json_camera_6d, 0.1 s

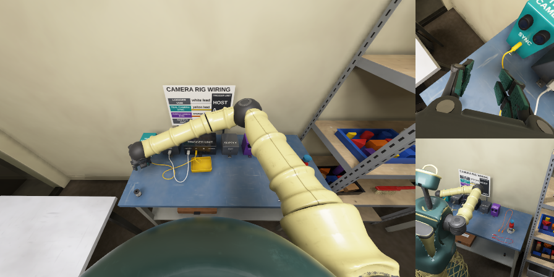R -384 145 802, -38 39 84, 81 -31 50, 55. Base. Camera 780, 0 -70 -72
{"arm": {"position": [-0.384, 0.145, 0.802], "rotation": [-0.456, -0.868, 0.195, 0.807, -0.310, 0.502], "gripper": 0.055}, "base": [0.000, 0.000, 0.000]}

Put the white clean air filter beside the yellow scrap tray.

{"arm": {"position": [-0.378, 0.168, 0.779], "rotation": [-0.647, -0.762, 0.033, 0.647, -0.525, 0.553], "gripper": 0.055}, "base": [0.000, 0.000, -0.001]}
